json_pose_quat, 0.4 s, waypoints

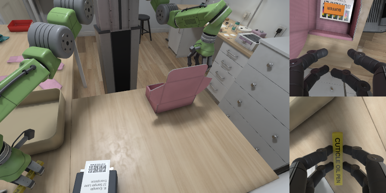R 538 -553 52, 0 0 -100, 67 74 0, 13, tips 18 -14 146, 18 15 146, -18 15 147, -18 -14 147. L 409 211 161, 0 1 -100, -100 -1 0, 35, tips 18 25 147, 18 -26 146, -18 -25 146, -18 -5 136. Base. Camera 806 -342 566, -58 39 -71, 48 87 8
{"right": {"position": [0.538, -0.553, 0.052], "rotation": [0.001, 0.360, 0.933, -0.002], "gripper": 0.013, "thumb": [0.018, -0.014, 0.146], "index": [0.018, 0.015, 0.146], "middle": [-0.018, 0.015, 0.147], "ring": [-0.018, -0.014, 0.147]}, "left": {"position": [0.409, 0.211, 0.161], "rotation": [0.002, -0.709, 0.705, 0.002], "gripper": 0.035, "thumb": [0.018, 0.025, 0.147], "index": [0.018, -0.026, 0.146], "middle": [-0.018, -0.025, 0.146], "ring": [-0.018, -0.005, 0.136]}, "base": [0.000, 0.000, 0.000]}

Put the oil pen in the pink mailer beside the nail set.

{"right": {"position": [0.527, -0.486, 0.112], "rotation": [-0.001, 0.289, 0.957, 0.001], "gripper": 0.000, "thumb": [0.018, -0.005, 0.143], "index": [0.018, 0.001, 0.141], "middle": [-0.018, 0.002, 0.142], "ring": [-0.018, -0.001, 0.142]}, "left": {"rotation": [0.002, -0.709, 0.705, 0.001], "gripper": 0.036, "index": [0.018, -0.027, 0.146], "middle": [-0.018, -0.024, 0.146]}}
